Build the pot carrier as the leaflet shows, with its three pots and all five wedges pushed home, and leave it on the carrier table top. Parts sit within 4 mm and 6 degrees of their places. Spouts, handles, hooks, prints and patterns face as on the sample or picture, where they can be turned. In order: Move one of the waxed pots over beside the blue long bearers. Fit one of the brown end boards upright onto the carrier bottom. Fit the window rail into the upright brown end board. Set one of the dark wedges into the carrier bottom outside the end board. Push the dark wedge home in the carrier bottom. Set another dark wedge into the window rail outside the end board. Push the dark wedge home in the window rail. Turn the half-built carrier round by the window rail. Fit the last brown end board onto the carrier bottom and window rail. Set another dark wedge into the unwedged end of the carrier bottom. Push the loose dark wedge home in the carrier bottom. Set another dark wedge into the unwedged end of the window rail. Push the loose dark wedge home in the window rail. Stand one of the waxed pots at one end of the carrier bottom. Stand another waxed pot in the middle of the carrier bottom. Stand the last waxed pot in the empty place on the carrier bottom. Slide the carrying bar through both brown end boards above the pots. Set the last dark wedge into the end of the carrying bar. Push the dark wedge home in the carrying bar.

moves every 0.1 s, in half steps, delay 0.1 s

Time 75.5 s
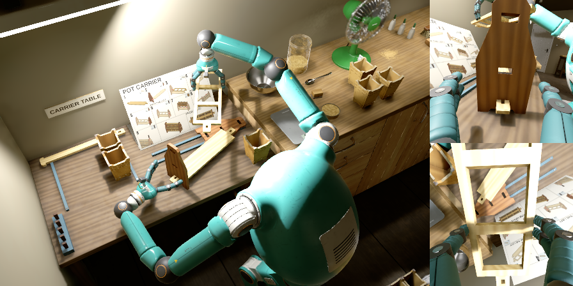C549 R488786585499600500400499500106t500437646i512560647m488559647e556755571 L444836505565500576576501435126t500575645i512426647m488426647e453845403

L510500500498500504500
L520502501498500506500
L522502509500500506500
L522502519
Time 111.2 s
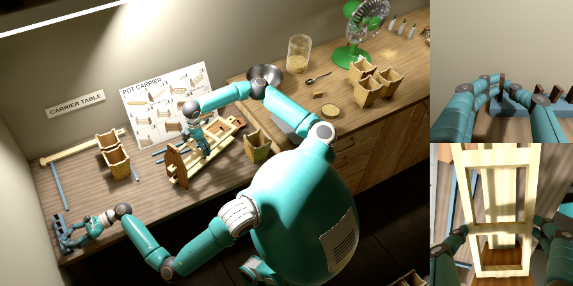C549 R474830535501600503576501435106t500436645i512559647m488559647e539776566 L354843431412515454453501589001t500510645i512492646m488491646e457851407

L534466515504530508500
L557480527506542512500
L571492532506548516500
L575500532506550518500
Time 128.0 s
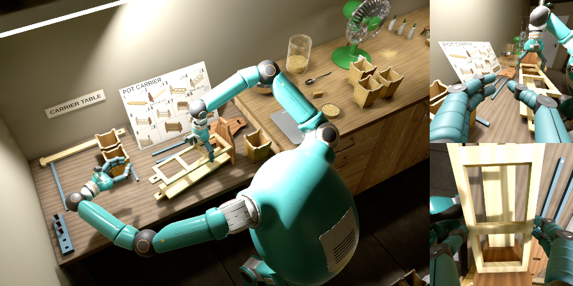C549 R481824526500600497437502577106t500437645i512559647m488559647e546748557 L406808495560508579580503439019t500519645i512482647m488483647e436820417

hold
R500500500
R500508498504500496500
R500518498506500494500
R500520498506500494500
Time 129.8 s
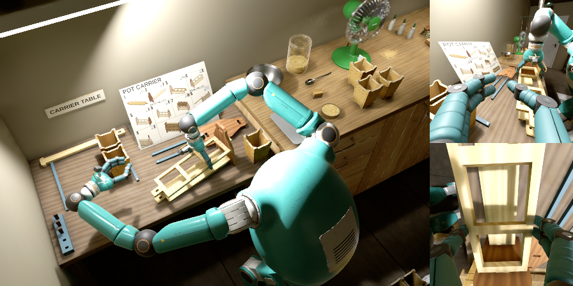C549 R479834525515598510437502578106t500436645i512560647m488559647e535753547 L406808495560508579580503439019t500519645i512482647m488483647e436820417

Rt500499500i500501500m500501500
Rt500498500i500502500m500502500
Rt500497500i500503500m500503500
Rt500497500i500504500m500504500
Rt500491500i500511500m500511500
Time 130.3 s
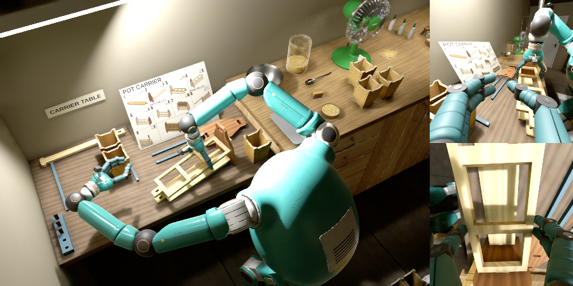C549 R479834525515598510437502578113t500433645i512562646m488562647e535753547 L406808495560508579580503439019t500519645i512482647m488483647e436820417

Rt500493500i500511500m500511500
Rt500495500
hold
hold
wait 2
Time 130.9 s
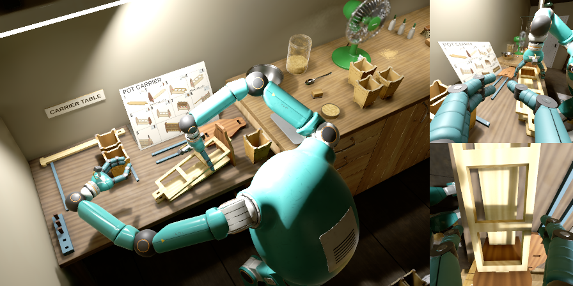C549 R479834525515598510437502578126t500424645i512574646m488574647e535753547 L406808495560508579580503439019t500519645i512482647m488483647e436820417

hold
R500496500
R498476498
R492452494
R484430486
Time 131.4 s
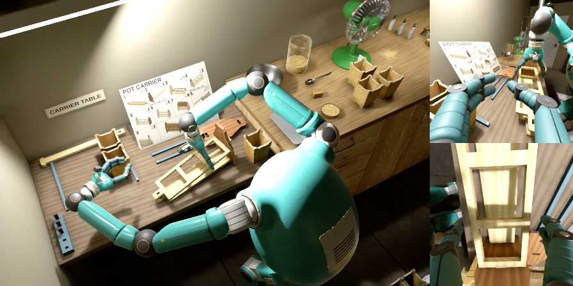C549 R479830525515598510437502578126t500424645i512574646m488574647e535753547 L406808496560508579580503439019t500519645i512482647m488483647e436820417

R475422477e493480462
R459440459e477496443
R445464443e460520427
R445478443e454532423
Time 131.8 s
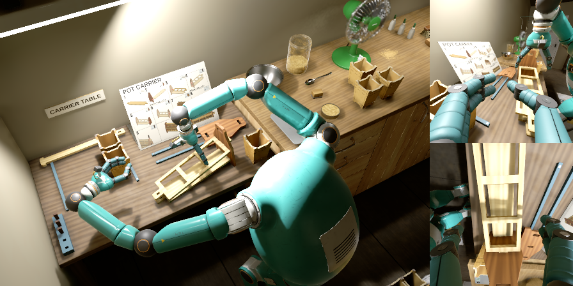C549 R472816518515598510437502578126t500424645i512574646m488574647e533750539 L406808495560508579579503439019t500519645i512482647m488483647e436820417

R451484451e462534425
R459490459
R469494469
R484498482
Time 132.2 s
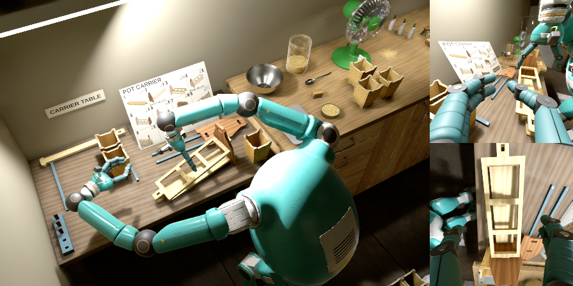C549 R461813508515598510437502578126t500424645i512574646m488574647e525757523 L406808495560508579579503439019t500519645i512482647m488483647e436821417

hold
hold
hold
B500498495
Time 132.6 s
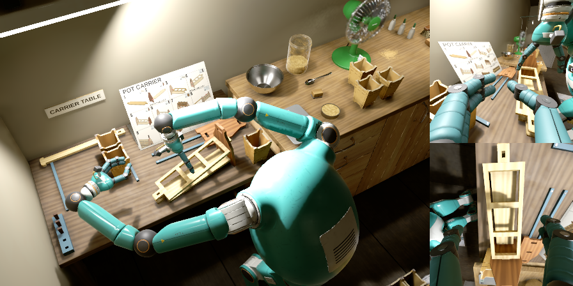C549 R460813507515598510437502578126t500424645i512574646m488574647e523760519 L406808495560508579580503439019t500519645i512482647m488483647e436820417

R498500500 B500494482
B500487464
B499482448
B499479441
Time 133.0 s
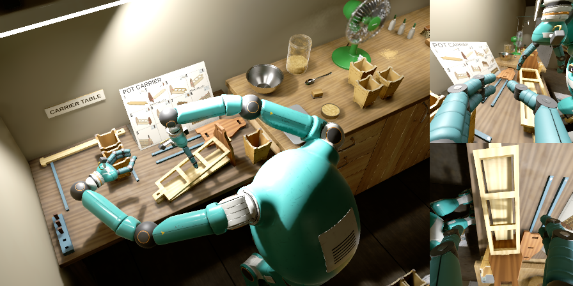C549 R466813517516598509443501582126t500424645i512574646m488574647e528760523 L412808510566508575575503434019t500519645i512482647m488483647e436821426

B499480442
B499483452
B500488467
B500495486
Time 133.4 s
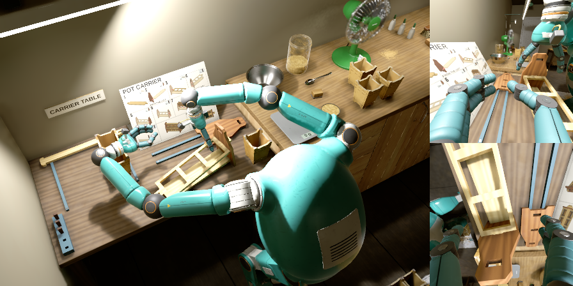C549 R484813538517598506457502590126t500424645i512574646m488574647e547760534 L429808540577509563563503422019t500519645i512482647m488483647e439821454

R498500498
hold
hold
hold
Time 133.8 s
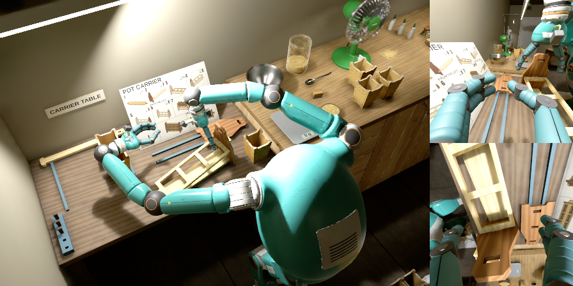C549 R485813539517598506458502591126t500424645i512574646m488574647e550760536 L430808541578508562562503422019t500519645i512482647m488483647e440820458

hold
hold
hold
R510476500 L506482514492500506500t500508500i500492500m500491500
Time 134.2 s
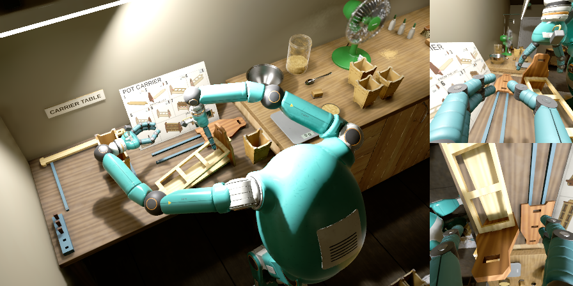C549 R485813539517598506458502591126t500424645i512574646m488574647e549760536 L430808542578508562562503422019t500519645i512482647m488483647e440821458

R524452503498502498500 L517460534482498512500t500517500i500483500m500483500
R548436509496504498500 L531440555472496517500t500524500i500476500m500476500
R572438514496506496500 L544432569464496519500t500526500i500473500m500473500
R591460522496506496500 L556428577462496519500t500527500i500472500m500472500
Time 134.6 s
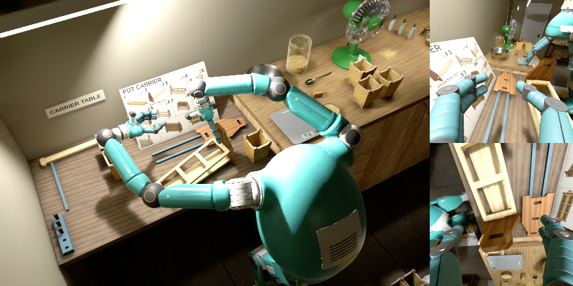C549 R493802540518598504460503591126t500424645i512574646m488574647e554753539 L435799550575525561564497423056t500538646i512464647m488464647e439813462

R601492525496506498500 L564434576460498519500t500525500i500472499m500472499
R607518525 L572444576457500521500t500522500i500478500m500478500
R609536523500500498500 L582450578455502523500t500514500i500486499m500485499
R605542519502496498500e584504574 L592462574457506525500i500491499m500491499
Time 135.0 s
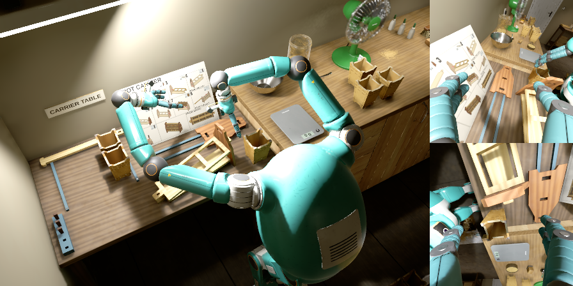C549 R515802545519598502463505593126t500425645i512574646m488574647e574742556 L449786566569553549566483426119t500568646i512432647m488432647e441796479

R596538516502496500500e580512566 L596476566459510527500t500506499
R584530512502496502500e573504546 L597494558461514531500t500503499i500497500
R574522508502496502500e565496528 L599510550463518533500
R562516504502496500500e552494519 L597532540467520537500e582448574
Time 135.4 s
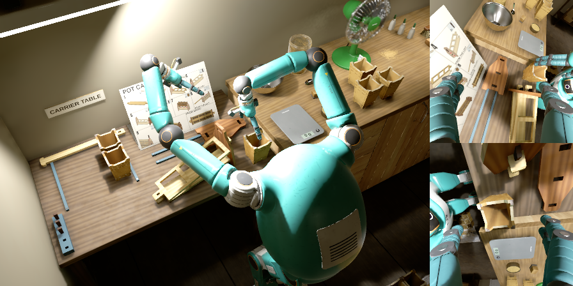C549 R535810548517598504460503592126t500425645i512574646m488574647e592742569 L470784579558578523564474428126t500575645i512426646m488426646e455779503

R552510501502496500500e524496505 L591552532473520539500e569464554
R538508499 L581570524481522540500e549484539
R526508499 L574590516485524542500e535506527
R514506500 L560606508489522542500e518526520
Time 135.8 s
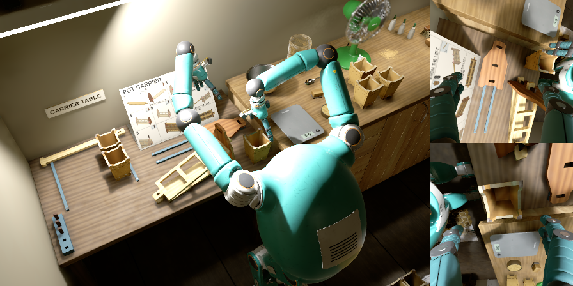C549 R545812548517598506458502591126t500424645i512574646m488574647e601741572 L489797585533594499559479422126t500574645i512426647m488426646e470771516

L546612503495520540500e506534514
R500500500 L530614497503518530500
L516608496509514522500
L504598494508510514500
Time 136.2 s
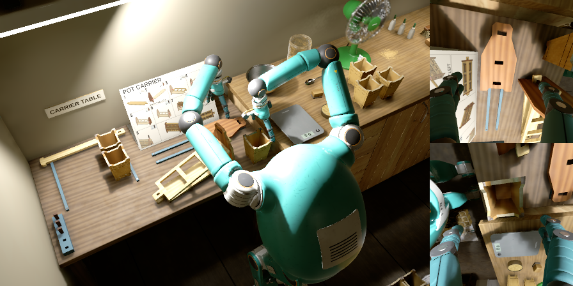C549 R546813548517598506458502591126t500425645i512574646m488574647e603741573 L497821586506600495551493415126t500574645i512426647m488426646e472778520

L500582496506508508500
L498566498504506502500
L498554498504502500500
L498542500
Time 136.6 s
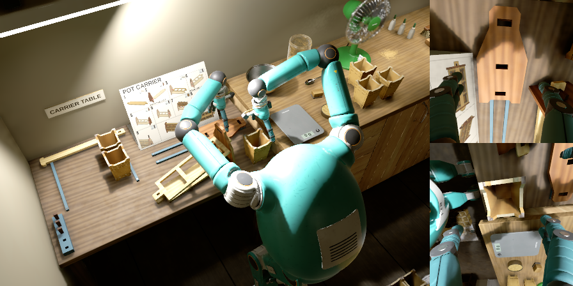C549 R546813548517598506458502591126t500424645i512574646m488574647e603741573 L497838585500600499547499412126t500574645i512426647m488426646e468787518

L498532500500500500500
L500518500
hold
hold
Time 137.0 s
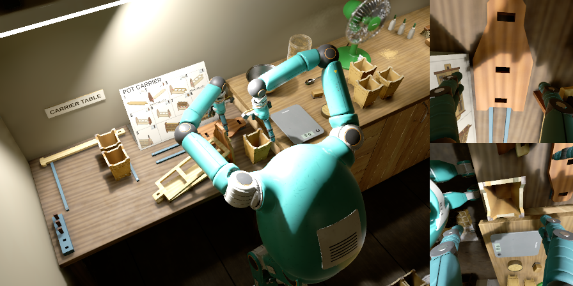C549 R546813548517598506458502591126t500424645i512574646m488574647e603741573 L497844585500600500547500412126t500574645i512426647m488426646e467791517

L502508496502500502500
L504518494504502504500e494500496
L502528496
L502530500
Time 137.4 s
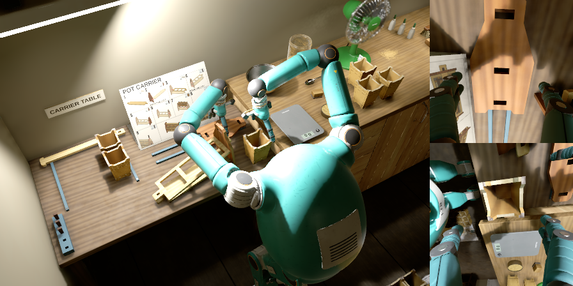C549 R546813548517598506458502591126t500425645i512574646m488574647e603741573 L498847584499600502546502411126t500574645i512426647m488426646e466791517

L500532500
L500528500
L500522500
L500514500
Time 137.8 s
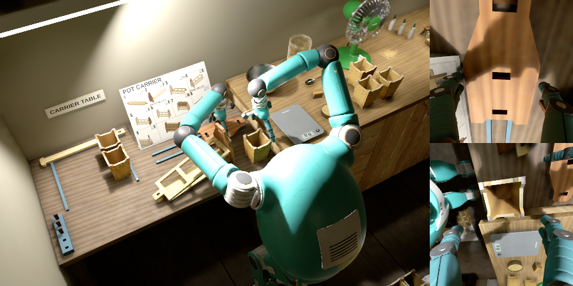C549 R546813548517598506458502591126t500425645i512574646m488574647e603741573 L498853584499600501546502411126t500574645i512426647m488426646e466795516

L500508500
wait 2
L500500500
Lt500495500i500504499m500505500
Lt500494500i500505499m500506500
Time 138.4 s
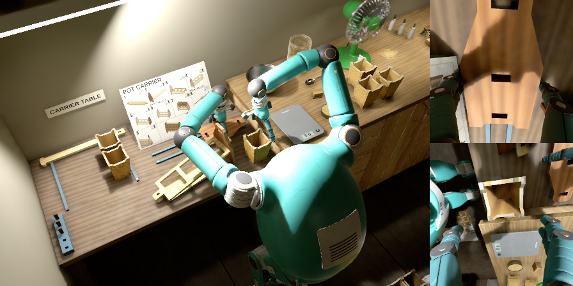C549 R546813548517598506458502591126t500425645i512574646m488574647e603741573 L498855584499600502546502411126t500574645i512426647m488426646e466796516

Lt500494500i500504500m500505500
Lt500499500i500501500m500501500
Lt500489504i500509503m500509503
Lt500478505i500518505m500518505
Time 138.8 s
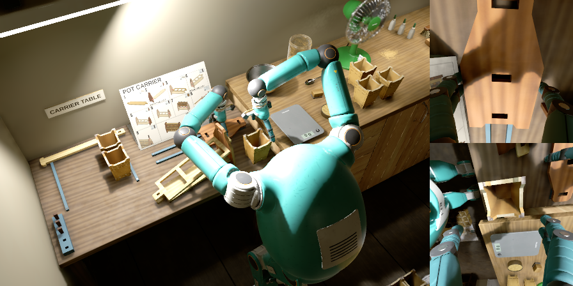C549 R546813548517598506458502591126t500425645i512574646m488574647e603741573 L498855584499600502546502411123t500570645i512430646m488430646e466796516

Lt500468505i500525505m500525505
hold
Lt500469503i500524504m500524504
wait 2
R496492482 L500486500
R489482462e478496491 L498468500
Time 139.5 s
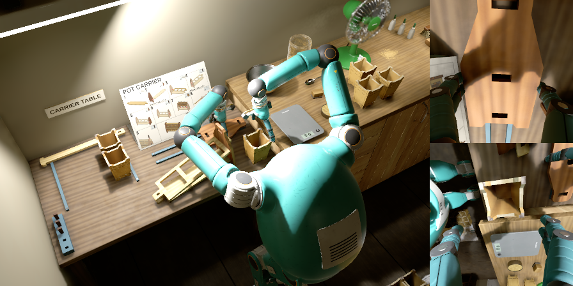C549 R546813548517598506458502591126t500425645i512574646m488574647e603741573 L498854584499600502546502411119t500568646i512432647m488432647e466796516

R480478438e462498485 L494444498
R476480423e449494475 L486430496500502502500
R474476419e445498473 L478418493500508506500
R474472423e449496471 L476410491500512508500
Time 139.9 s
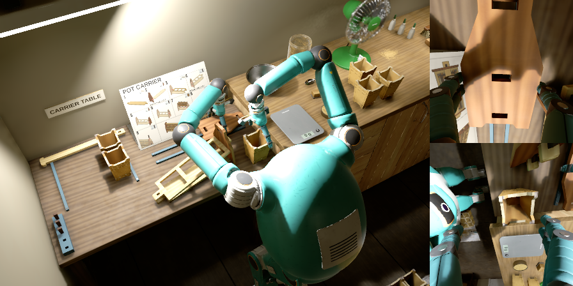C549 R542808534517598506458502591126t500425645i512574646m488574647e595740569 L496842584498600502545503411119t500568646i512432647m488432647e465790516

R478474433e455498473 L494416494500508504500
R483474442e459504479 L516424504500500498500
R487484454e466506483 L524444509500492496500
R489492464 L520460511498488494500
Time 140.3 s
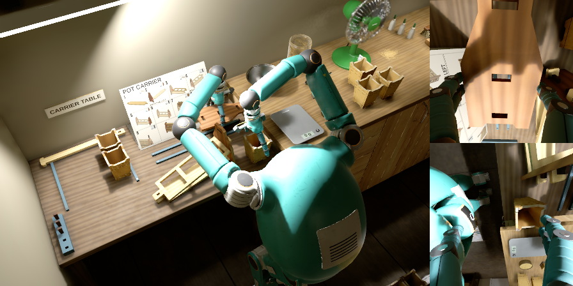C549 R537802520517598506458502591126t500425645i512574646m488574647e585740563 L496825583496600502542504409119t500568646i512432647m488432647e466781515

R493496478 L510480508
L504494502
hold
hold
B500500501
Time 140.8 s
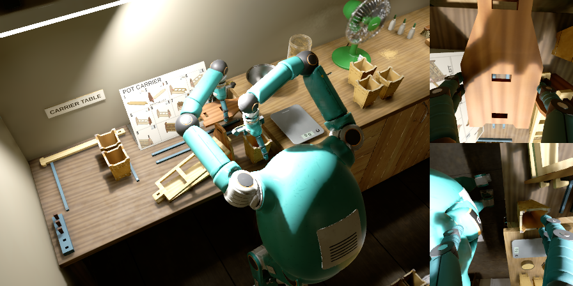C549 R536802516517598506458502591126t500425645i512574646m488574647e581740561 L498821584498600501546502411119t500568646i512432647m488432647e469778517

B502502506
B505506516
B508511528
B511515539
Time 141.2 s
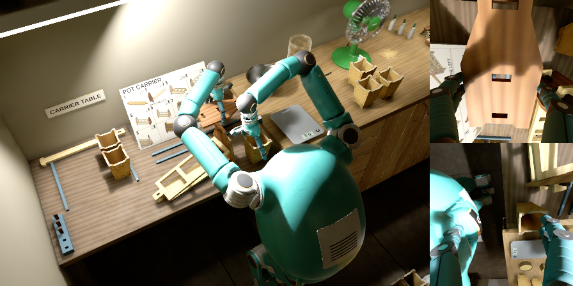C549 R533802515517598507455502589126t500425645i512574646m488574647e578740561 L492821582498600501549502413119t500568646i512432647m488432647e466778515

B514518549
B516521558
R498500500 B518525565
B520527571
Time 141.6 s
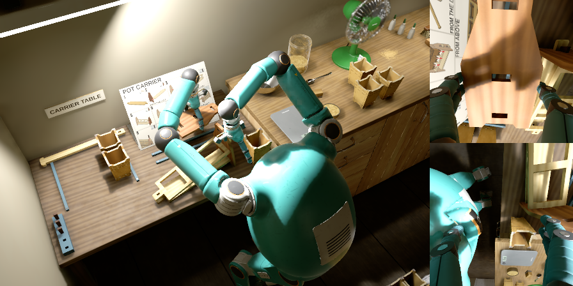C549 R515802508516598509442502581126t500425645i512574646m488574647e555740561 L464821568498600501562502421119t500568646i512432647m488432647e451778500

B521529575
B521529577
B521529578
B520529577
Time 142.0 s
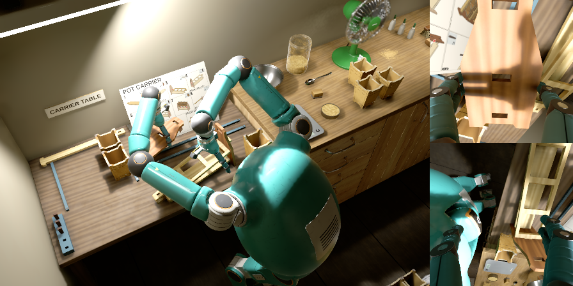C549 R490802493513598512425502566126t500425645i512574646m488574647e519740554 L428821540498600500578502438119t500568646i512432647m488432647e431779471

B520528574
B519526569
B517524563
B515521555
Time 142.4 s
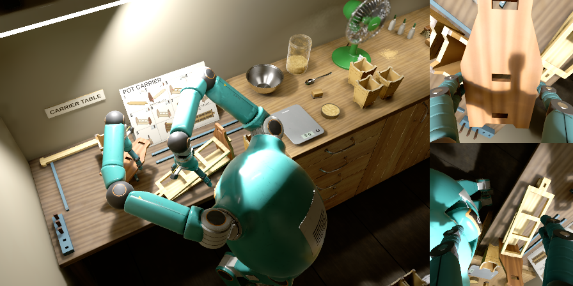C549 R472802474510598515412502548126t500425645i512574646m488574647e485740539 L400821506498600500590502456119t500568646i512432647m488432647e418779439

B513517545
B510513535
B507509525
B504504513
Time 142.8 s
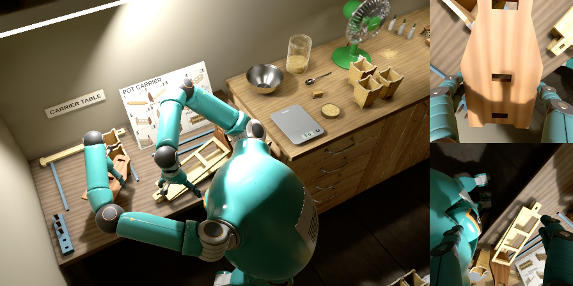C549 R463802461508598516407502536126t500425645i512574646m488574647e466740526 L388821483498600500595502468119t500568646i512432647m488432647e414779417

hold
hold
hold
hold
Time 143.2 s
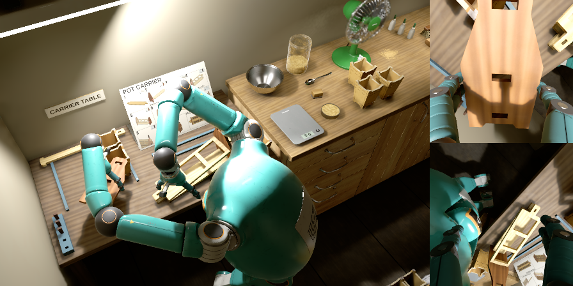C549 R462802460508598516406502535126t500425645i512574646m488574647e463740524 L387821482498600500595502469119t500568646i512432647m488432647e414779414

hold
L502496498508504498500
L506492496518506494500
L510496492528508489500
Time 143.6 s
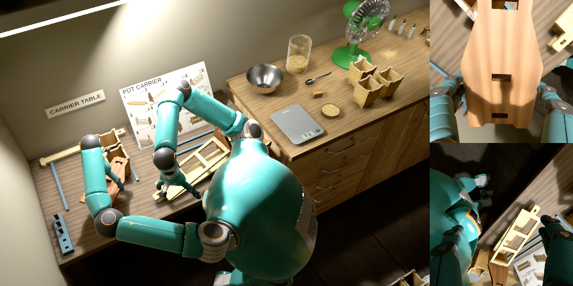C549 R462802460508598516406502535126t500425645i512574646m488574647e463740524 L387821481499600503595502468119t500568646i512432647m488432647e414779412

L514502488532510487500
L516504488534512487500
L516504488534512487500
L518504488534512485500
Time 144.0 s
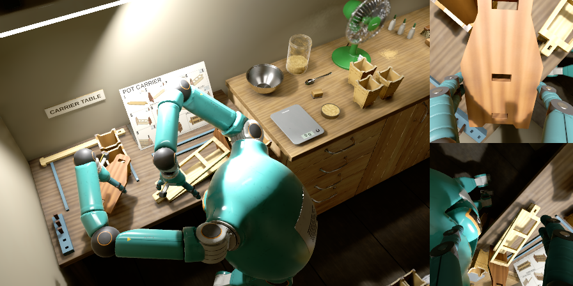C549 R462802460508598516406502535126t500425645i512574646m488574647e463740524 L391821479509596526592502460119t500568646i512432647m488432647e412785400

L518504488532512483500
L518506488532512483500
L518506488532512483500
L518506488532512481500e511538458
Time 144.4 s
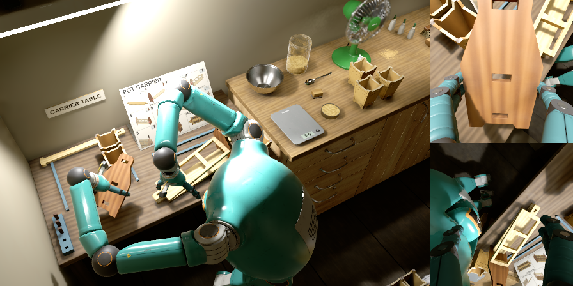C549 R462802460508598516406502535126t500425645i512574646m488574647e463740524 L395822477523585547588502452119t500568646i512432647m488432647e413793388

L518506488532510481500
L518506490532510481500
L518504490529512479500
L518504490529512479500
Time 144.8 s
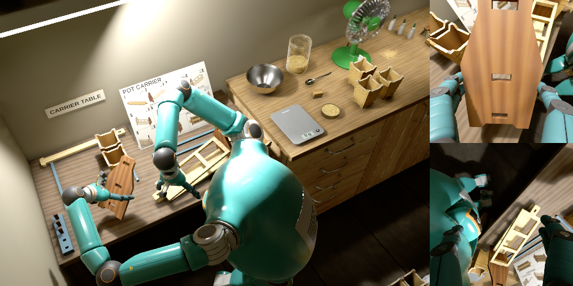C549 R462802460508598516406502535126t500425645i512574646m488574647e463740524 L399823475539568562584502446119t500568646i512432647m488432647e416803380

L520504490529512479500
L520506490529512479500
L520504492527512477500
L522504493527512477500
